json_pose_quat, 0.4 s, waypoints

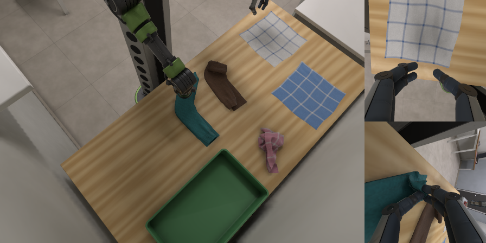R 200 -139 825, -24 73 -64, -20 61 77, 0, tips 0 -10 144, 12 2 146, -12 2 147. L 320 331 904, 21 2 -98, -28 -96 -8, 30, tips 0 24 145, 12 -23 146, -12 -23 146. Base. Camera 441 -624 1750, -16 29 -94, 86 51 1
{"right": {"position": [0.200, -0.139, 0.825], "rotation": [0.066, 0.142, -0.894, -0.420], "gripper": 0.000, "thumb": [0.000, -0.010, 0.144], "index": [0.012, 0.002, 0.146], "middle": [-0.012, 0.002, 0.147]}, "left": {"position": [0.320, 0.331, 0.904], "rotation": [0.023, -0.984, 0.145, -0.103], "gripper": 0.030, "thumb": [0.000, 0.024, 0.145], "index": [0.012, -0.023, 0.146], "middle": [-0.012, -0.023, 0.146]}, "base": [0.000, 0.000, 0.000]}

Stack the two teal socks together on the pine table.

{"right": {"position": [0.204, -0.146, 0.824], "rotation": [0.064, 0.149, -0.899, -0.407], "thumb": [0.000, 0.012, 0.132], "index": [0.012, -0.015, 0.136], "middle": [-0.012, -0.017, 0.136]}, "left": {"middle": [-0.012, -0.024, 0.147]}}
